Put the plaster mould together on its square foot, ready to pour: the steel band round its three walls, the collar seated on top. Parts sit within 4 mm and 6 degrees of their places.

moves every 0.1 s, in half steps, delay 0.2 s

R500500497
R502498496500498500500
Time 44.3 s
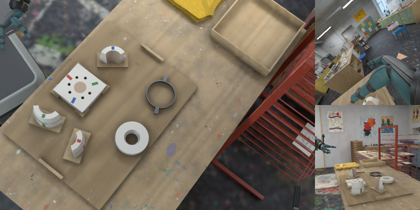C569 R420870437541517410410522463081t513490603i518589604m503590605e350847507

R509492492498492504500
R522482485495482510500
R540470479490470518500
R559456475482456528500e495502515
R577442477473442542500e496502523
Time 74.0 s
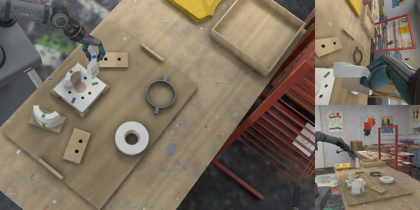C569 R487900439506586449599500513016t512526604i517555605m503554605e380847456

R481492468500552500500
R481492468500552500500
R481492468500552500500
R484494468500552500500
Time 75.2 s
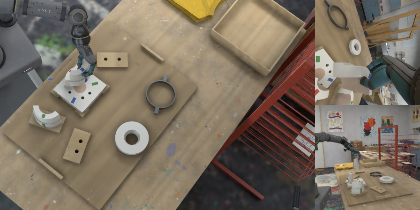C569 R477898425465586463572500430016t511526604i517555605m503554605e395850461

R482506470500552500500
R482508470500552500500e548522510
R481510471500552500500e549526511
R481512471500552500500
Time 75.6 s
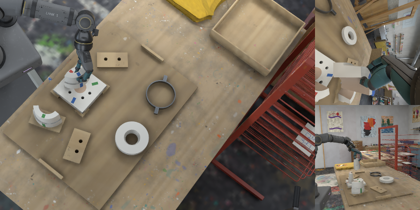C569 R473899420455586477545500411016t511526604i517555605m503554605e402852462

R481514474500552500500
R482518475500552500500
R482524475500552500500
R484532477500552500500
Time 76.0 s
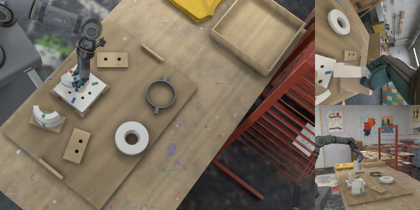C569 R470901416450586491517499402016t511526604i517555605m503554605e410857463

R484540480500552500500
R485554484500552500500
R488566490500550500500
R493578498500542500500
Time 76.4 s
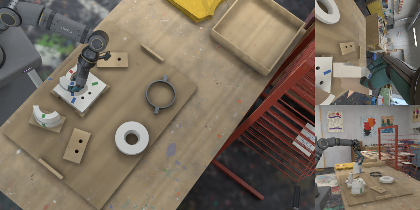C569 R468906413450586506488499401016t511526604i517555605m503554605e417862461

R498582507500530500500
R501572513500518500500
R501554510
R500530506
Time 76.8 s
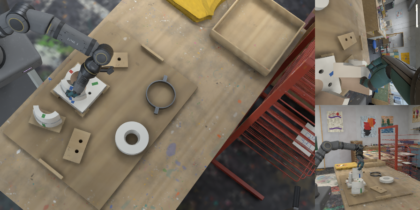C569 R467918413452586518464499407016t511526604i517555605m503554605e424868459

R500512503500502497500
hold
hold
hold
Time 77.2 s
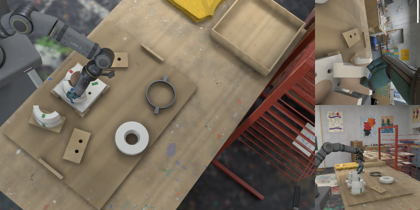C569 R467925415453586519460499408016t511526604i517555605m503554605e426870459

R500500503
R503504506
R505508511
R505508511501502501500
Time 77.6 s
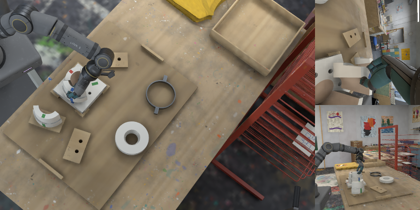C569 R467925415454587519460499408016t511526604i517555605m503554605e425869460

R504508510
R503508506
R503508503
R500510500
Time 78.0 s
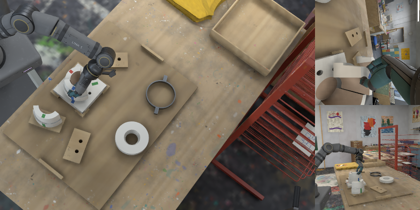C569 R468927417453586520459499409016t511526604i517555605m503554605e426871460

R500510500
R499512499
R499510499
R499508499
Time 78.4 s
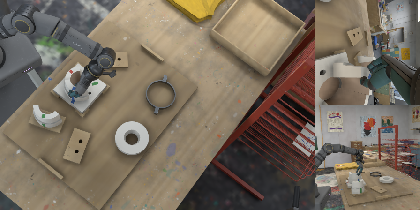C569 R469929417453586520459499409016t511526604i517555605m503554605e427871460

hold
hold
hold
hold
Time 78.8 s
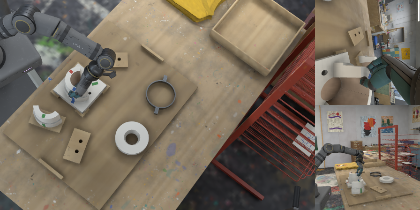C569 R469931417454586520459499409016t511526604i517555605m503554605e427872460

R499500499t501513496i500491498m500496499
R499502499t501500500i500499500m500499500
Rt500499500i500501500m500501500
R499500499t500499500i500502500m500502500
R499498499t500499500i500502500m500503500
Rt500498500i500503500m500503500
Rt501494500i500505500m500505500
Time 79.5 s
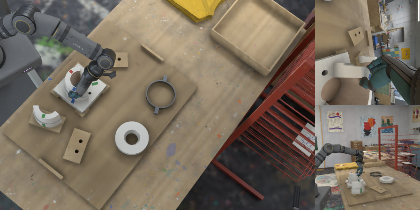C569 R469931417454586520459499409021t511523604i517557605m503556605e427872460

Rm501503500
Rt501496500i501502500
hold
R499492499t501496500i501503500m500505500
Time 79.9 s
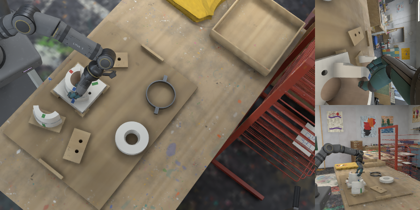C569 R469931417454586520459499409030t512518604i517561605m503560605e427872460

R499478499
R489460491m500504500
R472444477501498504500
R448444453505498509500i500501500
R420460430508498514500
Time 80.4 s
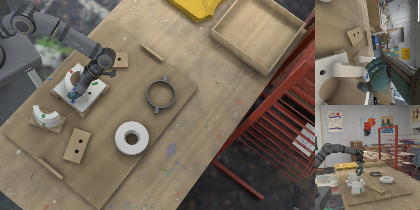C569 R469929417453586520459499409037t513515604i518564605m503564605e427871460

R402480414509500519500
R391496405509498521500
R394506408508498520500
R405514417508498517500
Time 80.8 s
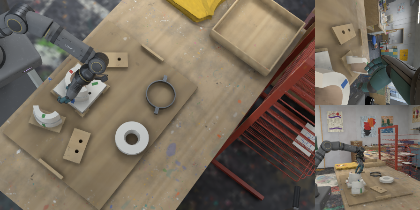C569 R458921408448582523460500408038t513514604i518565605m504565605e422865457

R423518433507500513500
R445522453504500510500
R468518472
R485512487
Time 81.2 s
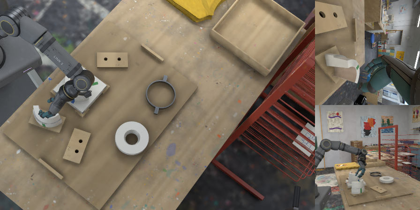C569 R442922395440576526460500408039t513514604i518565605m504565605e419863453

hold
R497502497
hold
hold
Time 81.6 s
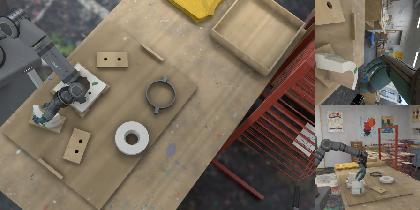C569 R438924391438574527461500408039t513514604i518565605m504565605e419863452

R499506499501500501500
R499514499
R499528499
R499538499
R499542499
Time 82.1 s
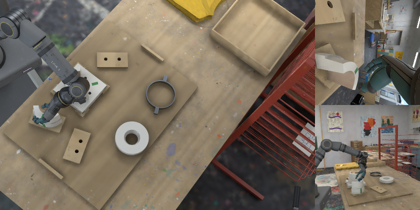C569 R438926391437573527461500408039t513514604i518565605m504565605e419863451

R499540499
R499530499
R499522499
hold
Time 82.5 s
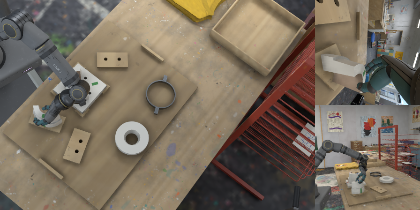C569 R438932391437573527461500408039t513514604i518565605m504565605e421865451

hold
hold
hold
Rt500503500i500497500m500497500
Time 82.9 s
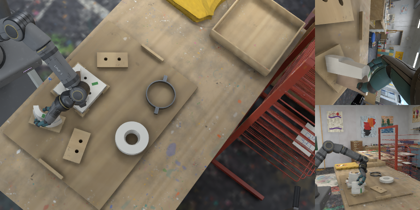C569 R438935391437573527461500408039t513514604i518565605m504565605e422866451

Rt500508500i500492500m500492500
Rt500512500i500488500m500488500
Rt500506500i500494500m500494500
Rt500508499i500495499m500498499
R499500499t502518494i499490496m500497498
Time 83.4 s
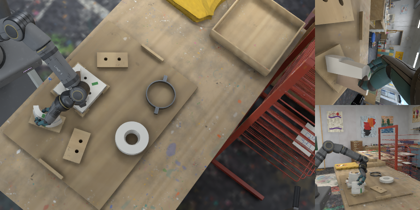C569 R438935391437573527461500408023t513521604i518557605m504556605e422866451

Rt503529488i499482493m500493497
Rt504529486i499481492m500492496
Rt504530486i499478491m500490496
R499494499
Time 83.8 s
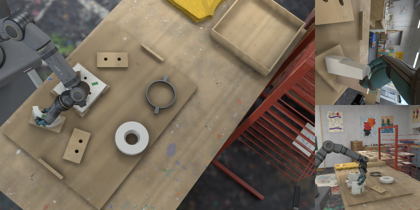C569 R438935391437573527461500408018t513525604i518556605m503555604e422866451

R499488499
R499474499
R499460499
R497450497
